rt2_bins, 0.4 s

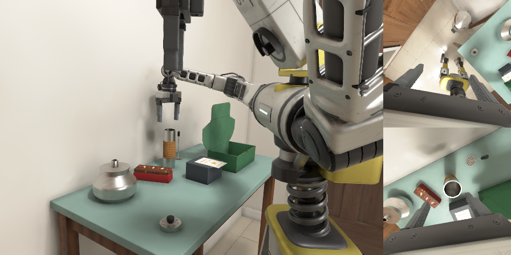R 393 -563 236, 1 0 -100, -67 -74 -1, 86. L 305 153 454, 0 0 -100, 0 -100 0, 110. Base. Camera 264 613 440, 2 -98 -20, -100 -3 3

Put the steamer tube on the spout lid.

0 122 117 120 128 128 121 55 128 128 128 128 128 128 0 128 128 128
